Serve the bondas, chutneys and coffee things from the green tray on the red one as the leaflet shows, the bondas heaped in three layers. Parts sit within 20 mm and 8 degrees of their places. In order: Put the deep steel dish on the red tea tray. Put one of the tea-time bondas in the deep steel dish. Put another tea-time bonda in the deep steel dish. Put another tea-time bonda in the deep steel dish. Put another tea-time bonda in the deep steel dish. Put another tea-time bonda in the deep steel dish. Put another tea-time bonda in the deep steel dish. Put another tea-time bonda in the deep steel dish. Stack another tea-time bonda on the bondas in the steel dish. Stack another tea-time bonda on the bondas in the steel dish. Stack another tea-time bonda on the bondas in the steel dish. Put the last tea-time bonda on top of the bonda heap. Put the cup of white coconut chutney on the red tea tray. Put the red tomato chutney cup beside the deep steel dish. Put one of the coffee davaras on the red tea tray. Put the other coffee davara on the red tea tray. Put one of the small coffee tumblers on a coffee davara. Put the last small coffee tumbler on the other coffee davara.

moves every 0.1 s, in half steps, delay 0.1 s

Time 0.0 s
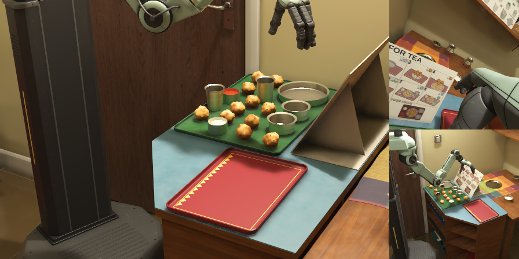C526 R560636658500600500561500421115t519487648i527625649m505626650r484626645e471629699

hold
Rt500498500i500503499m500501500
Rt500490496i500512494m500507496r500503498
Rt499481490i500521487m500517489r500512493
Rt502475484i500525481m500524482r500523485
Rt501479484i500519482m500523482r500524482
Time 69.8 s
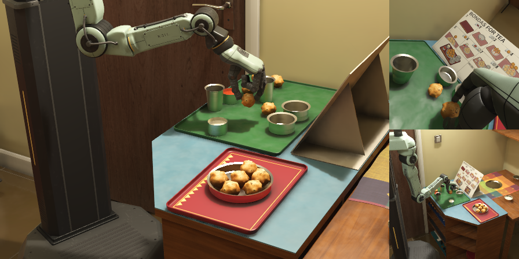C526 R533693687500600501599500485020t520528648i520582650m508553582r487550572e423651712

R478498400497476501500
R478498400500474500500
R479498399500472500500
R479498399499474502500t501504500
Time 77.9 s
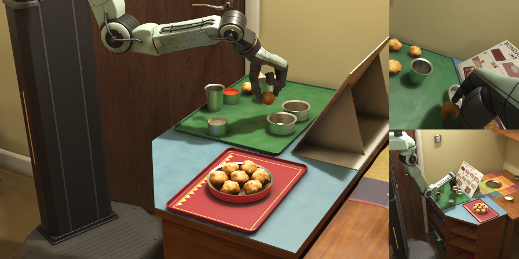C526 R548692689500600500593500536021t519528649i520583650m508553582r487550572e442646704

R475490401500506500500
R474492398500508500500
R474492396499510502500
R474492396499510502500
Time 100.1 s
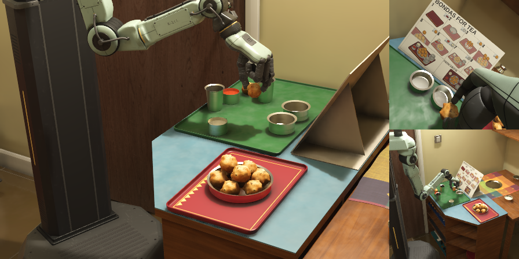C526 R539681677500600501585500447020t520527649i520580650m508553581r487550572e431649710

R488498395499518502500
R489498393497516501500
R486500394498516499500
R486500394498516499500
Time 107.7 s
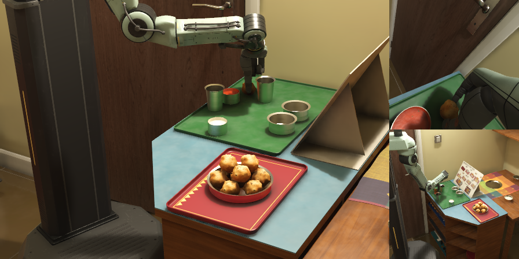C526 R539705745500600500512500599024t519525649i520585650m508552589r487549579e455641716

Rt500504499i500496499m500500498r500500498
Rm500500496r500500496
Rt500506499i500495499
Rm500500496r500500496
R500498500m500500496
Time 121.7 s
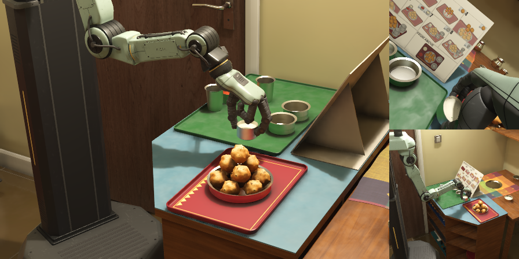C526 R534695641499600501587501451051t520519649i530590650m508589650r486551568e435647699

R548500426498510499500
R547502425498510499500
R545508429497510498500
R540518437497508498500t499508499
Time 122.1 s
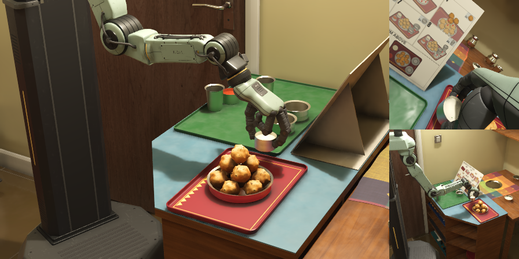C526 R544696624499600501583501445051t520519649i530590650m508589650r486551568e448640688

R532530451498506499500
R519538470
R507540488
R501532498
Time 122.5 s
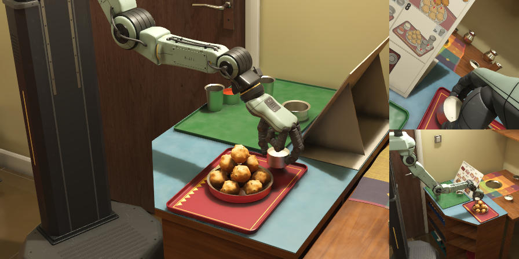C526 R549704617499600501582501443051t519519649i530590650m508589650r486551568e454635682

R500520500
R499510502
hold
hold
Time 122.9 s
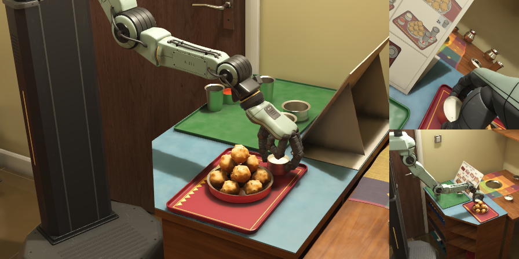C526 R549707617500600500582500443051t519519649i530590650m508589650r486551568e454635682

R500500500t500504500i500498500m500498500
Rt500499500i500499500m500499500
Ri500501500m500501500
hold
R500498500t500499500i500502500m500502500
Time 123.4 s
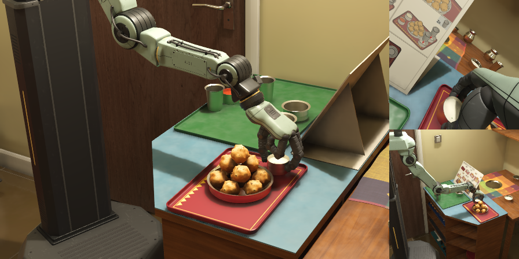C526 R549707617500600500582500443054t519517649i531591650m508590650r486551568e454635682

R500492500i500502500
R500480500t500495500i500505500m500505500r500500501
R500466504t500493500i500509500m500509500r500498505
R497446514500498500500t500491500i500511500m500512500r500499506
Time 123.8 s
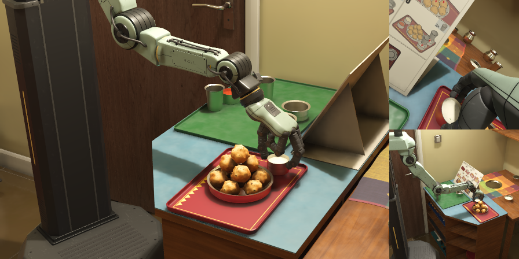C526 R549702617500600500582500443064t519513649i531596650m508596650r486551569e454636682

R493432528500494500500i500509500r500499506
R487438557500492500500t500497500r500499506
R484452582502492501500r500499505
R480474597502490501500m500501500r500499504
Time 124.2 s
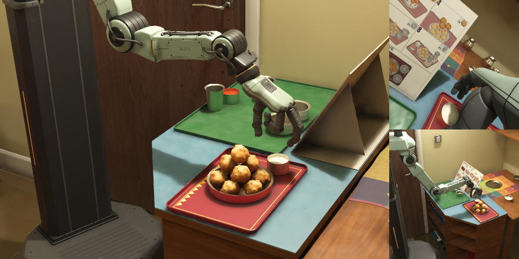C526 R546689629501600500585499447078t519507649i531605650m508604650r486549577e448641690

R478490600502488501500
R477498602501488503500
R479498603501488503500r500500501
R478500605502488501500
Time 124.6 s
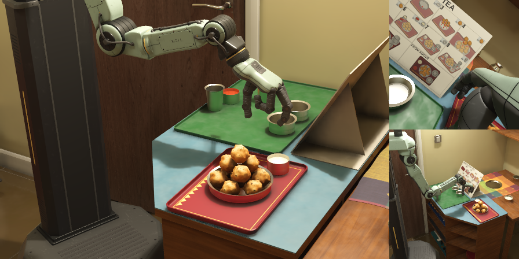C526 R542687651500600499589499454079t519507649i531605650m508605650r486549579e438647701

R476500604502486501500
R476498604502486501500
R479498603502486501500
R479498603502486501500
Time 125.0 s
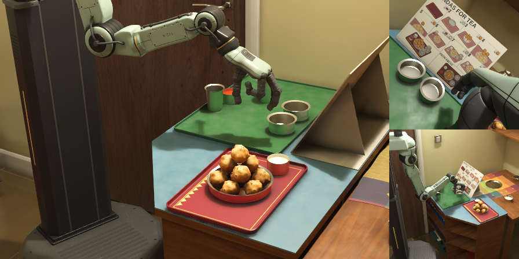C526 R536687674500600499593499464079t519507649i531605650m508605650r486549580e428650710

R479498603503486502500
R477500602503488502500
R477500602502488501500
R476498604502488501500
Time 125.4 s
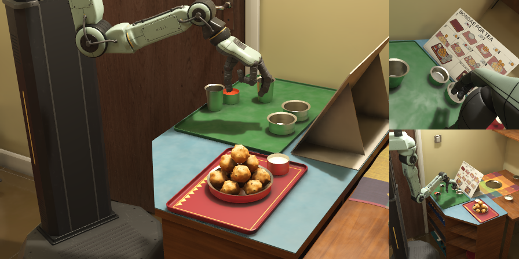C526 R531686699500600499597500474079t519507649i531605650m508605650r486549580e419651715

R477498602503488499500
R479500603503488499500
R478504600502490501500
R480518592502490501500
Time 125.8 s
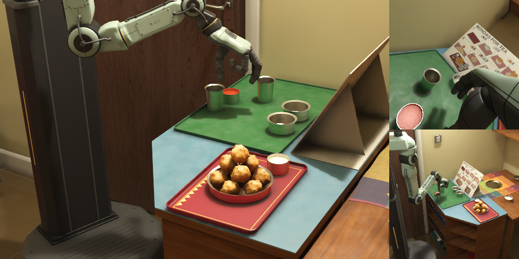C526 R526686722500600499598500482079t519507649i531605650m508605650r486549580e413652716

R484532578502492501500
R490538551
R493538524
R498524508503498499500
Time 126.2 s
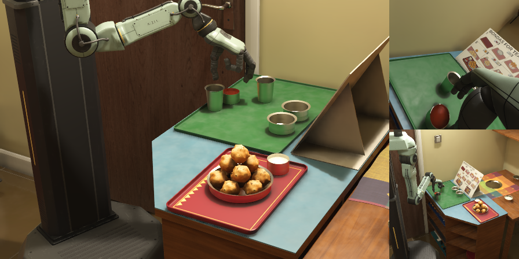C526 R523694731500600499599500484079t519507649i531605650m508605650r486549580e410652716

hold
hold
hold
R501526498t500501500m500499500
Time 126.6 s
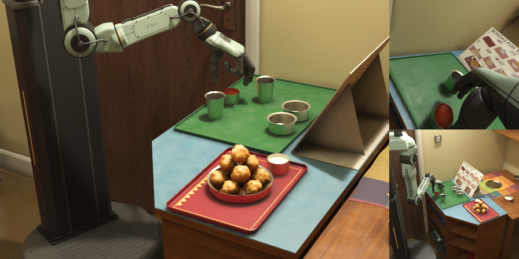C526 R523694731500600500599500485079t519507649i531605650m508605650r486549580e409652716

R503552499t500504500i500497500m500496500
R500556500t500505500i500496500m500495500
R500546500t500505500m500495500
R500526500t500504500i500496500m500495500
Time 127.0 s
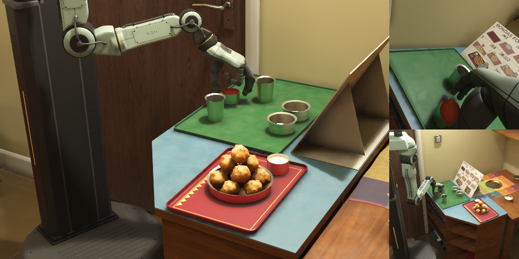C526 R524706731500600500599500485070t519511649i531601650m508600650r486549580e409652716

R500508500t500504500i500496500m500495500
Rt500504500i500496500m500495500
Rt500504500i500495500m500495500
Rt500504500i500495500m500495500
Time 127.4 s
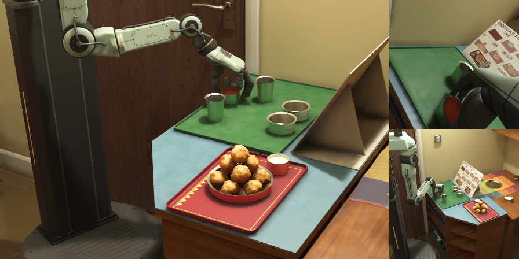C526 R524707731500600500599500485060t519516649i531596650m508594650r486549580e408652716

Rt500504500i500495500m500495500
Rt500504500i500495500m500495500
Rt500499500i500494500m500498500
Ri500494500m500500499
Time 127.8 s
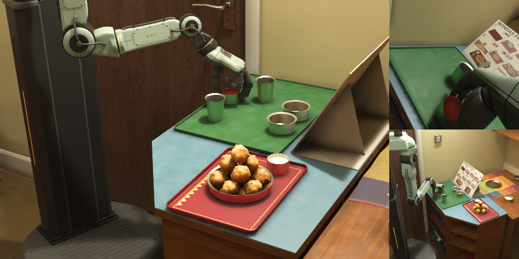C526 R524707731500600500599500485053t519518649i531591650m508590650r486549580e408652716

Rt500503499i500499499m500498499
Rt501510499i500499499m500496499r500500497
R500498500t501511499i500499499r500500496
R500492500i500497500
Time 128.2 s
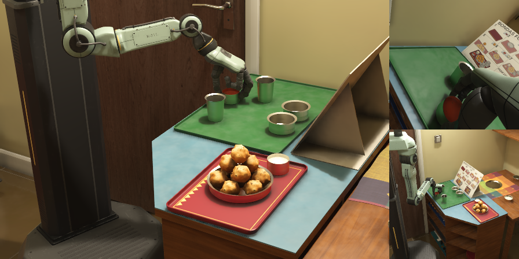C526 R524707731500600500599500485052t520519648i531590650m508589650r486549577e408652716

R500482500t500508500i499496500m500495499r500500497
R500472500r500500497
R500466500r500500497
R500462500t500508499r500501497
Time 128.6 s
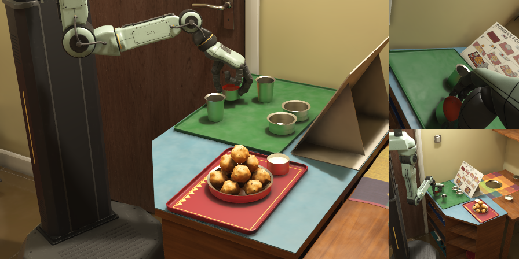C526 R524701731500600500599500485051t520519649i530590650m508589650r487549574e409652716

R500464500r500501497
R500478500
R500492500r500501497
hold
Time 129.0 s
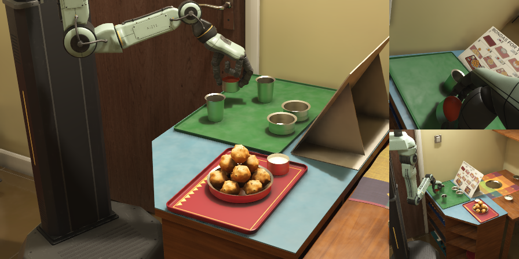C526 R524696731500600500599500485051t520519649i530590650m508589650r486550570e409652716

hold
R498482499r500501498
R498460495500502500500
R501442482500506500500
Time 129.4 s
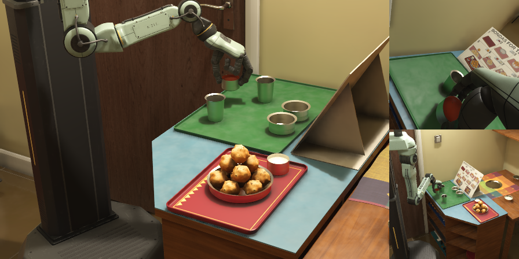C526 R524692731500600500599500484051t520519649i530590650m508589650r486551568e410652716

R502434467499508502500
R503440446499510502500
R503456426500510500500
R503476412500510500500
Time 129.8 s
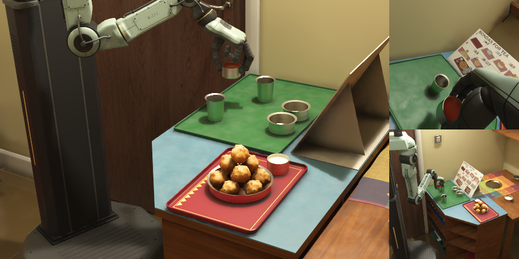C526 R524679719500600500597500477051t520519649i530590650m508589650r486551567e413652716

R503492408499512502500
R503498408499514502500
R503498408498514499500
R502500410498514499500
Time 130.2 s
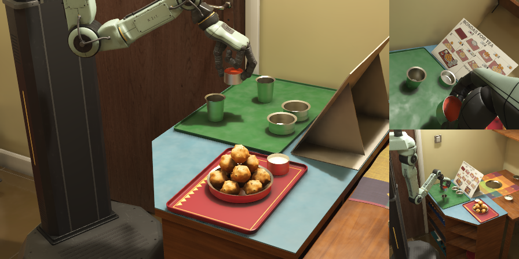C526 R525678699500600501595500468051t520519649i530590650m508589650r486551567e415652715

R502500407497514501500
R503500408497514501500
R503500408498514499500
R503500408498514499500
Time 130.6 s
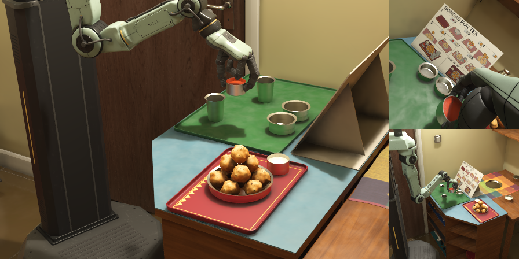C526 R526679678500600501591500458051t520519649i530590650m508589650r486551567e420651713

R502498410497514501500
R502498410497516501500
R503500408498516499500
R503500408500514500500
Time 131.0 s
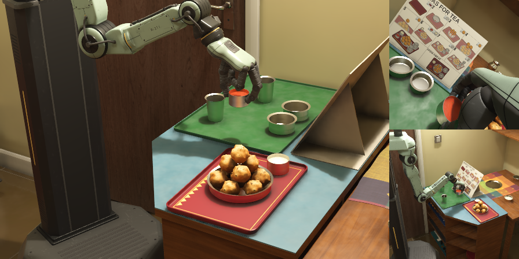C526 R526679658500600501585500448051t520519649i530590650m508589650r486551567e427650707

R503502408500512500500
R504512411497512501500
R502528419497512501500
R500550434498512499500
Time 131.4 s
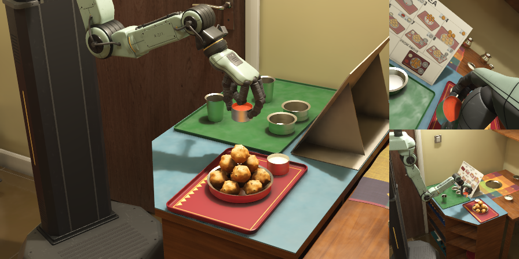C526 R527682638499600501580501440051t520519649i530590650m508589650r486551567e433648699

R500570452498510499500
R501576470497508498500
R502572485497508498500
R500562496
